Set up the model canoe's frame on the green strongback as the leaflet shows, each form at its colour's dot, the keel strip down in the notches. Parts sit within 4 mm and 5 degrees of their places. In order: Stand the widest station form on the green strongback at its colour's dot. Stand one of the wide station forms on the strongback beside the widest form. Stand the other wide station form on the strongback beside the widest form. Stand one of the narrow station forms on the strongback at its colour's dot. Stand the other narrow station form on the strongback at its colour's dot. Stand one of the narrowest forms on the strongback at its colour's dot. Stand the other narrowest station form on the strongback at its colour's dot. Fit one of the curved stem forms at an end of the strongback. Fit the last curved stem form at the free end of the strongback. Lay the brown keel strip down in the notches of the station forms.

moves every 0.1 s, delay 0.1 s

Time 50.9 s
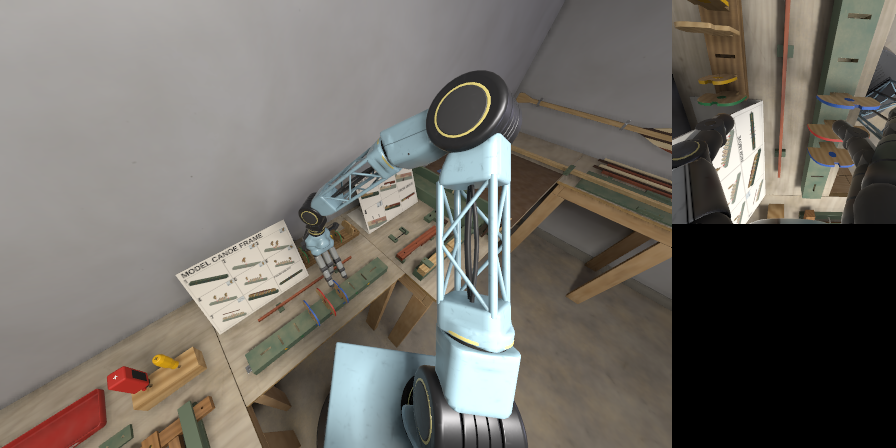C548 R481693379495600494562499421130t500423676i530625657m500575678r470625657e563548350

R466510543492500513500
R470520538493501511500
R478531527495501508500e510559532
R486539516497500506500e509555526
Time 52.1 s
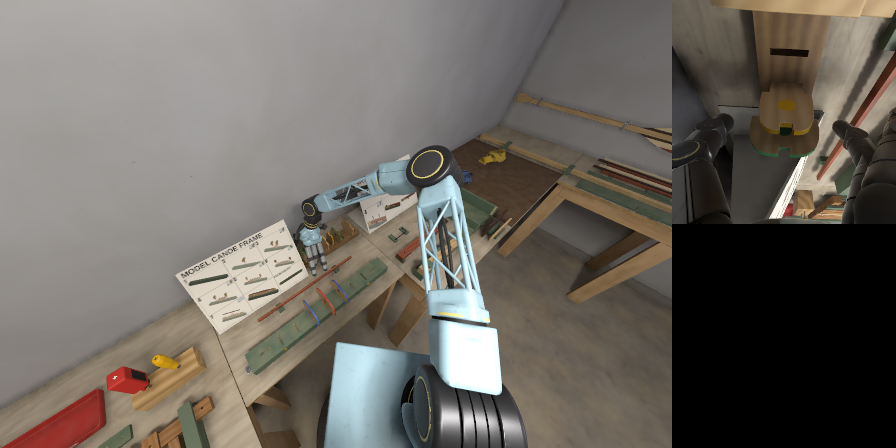C548 R464720399476595481562500422130t500423676i530625657m500575678r470625657e567587371

R501499498m500498500
R502498497t500504500m500495500
Rt500507500m500491500
Rt500510500m500490500
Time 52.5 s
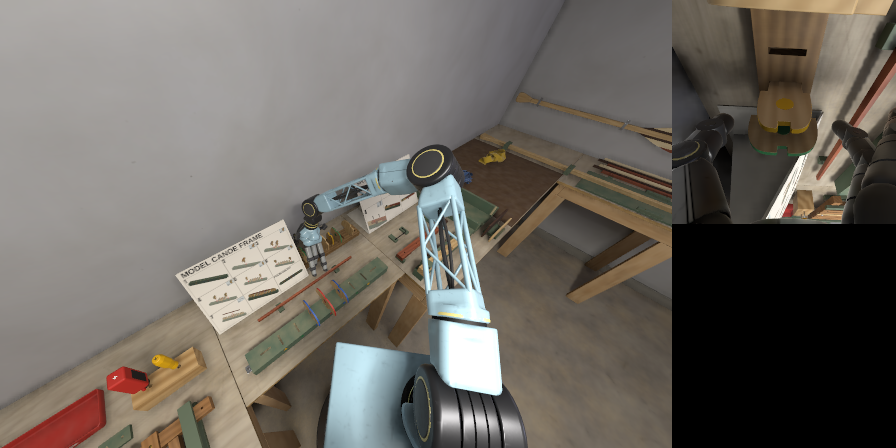C548 R465719398476595481562500421125t500424676i530625657m500572678r470625657e568586371

Rt500509500m500489500
Rt500507500m500489500
Rt500506500m500489500
Rt500507500m500489500
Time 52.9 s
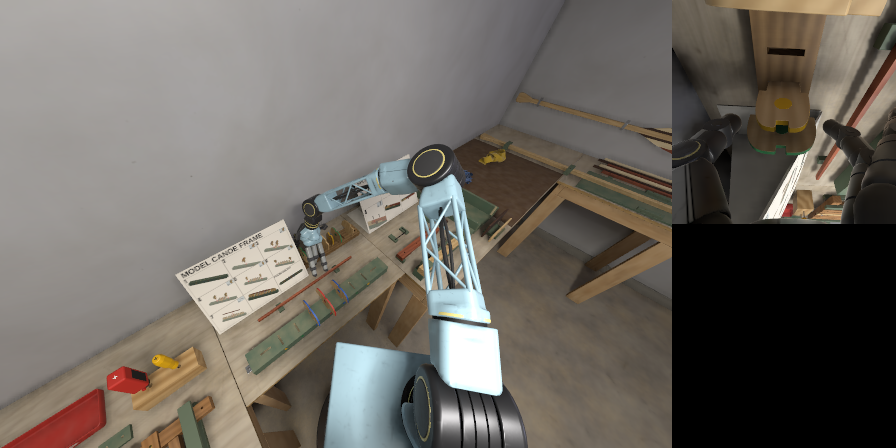C548 R465719398476595481562500421102t500434676i530625657m500559678r470625657e568587371

Rt500508500m500495500
Rt500509500m500495500
Rt500509499m500496500
Rt500509499
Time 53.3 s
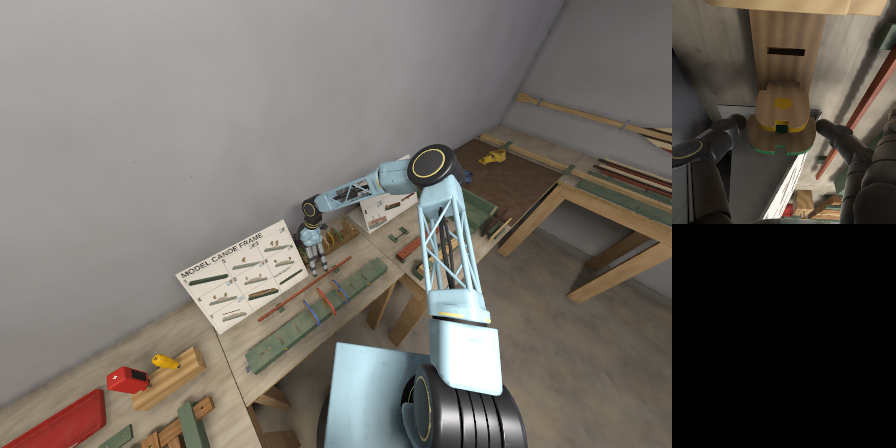C548 R465719398476595481562500421088t500441676i530625657m500551678r470625657e568587371

Rt500501500i500499501m500491500r500499501
Rt500511500i500496504m500474496r500496504
Rt500522498i500493506m500459490r500493506
Rt500526497i500491507m500458489r500491507
